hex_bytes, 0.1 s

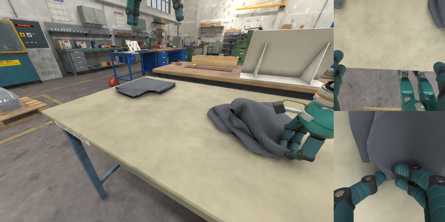R 326 247 220, 5 99 11, 49 -12 86, 12, tips 0 -14 144, 12 15 145, -12 15 146. L -35 -59 396, 0 100 0, 87 0 -50, 126, tips 0 75 145, 12 -74 147, -12 -74 147. Base. Head 30 30. Camera 265, 0 50 87, 100 0 0

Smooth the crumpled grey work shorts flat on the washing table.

800800800800800800FFF80085A7D08007BC7E18007B87DD800800800800800800000800800800800800800800800800800800800800800
